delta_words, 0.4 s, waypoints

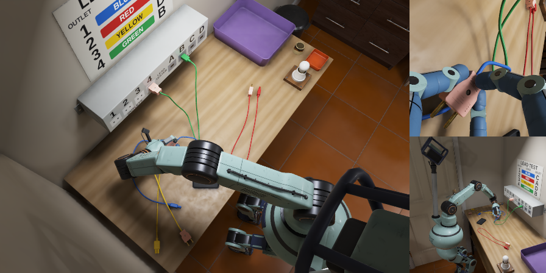R -74 1138 456, 60 53 59, 80 -42 -44, 13, tips 0 -20 146, 5 3 140, -16 10 145. Base. Camera 1978, 4 92 39, 100 -4 0

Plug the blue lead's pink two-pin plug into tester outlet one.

R right 24 down 17 near 60 cw 15 close 13t500514494i497497497m510482492 B500500500
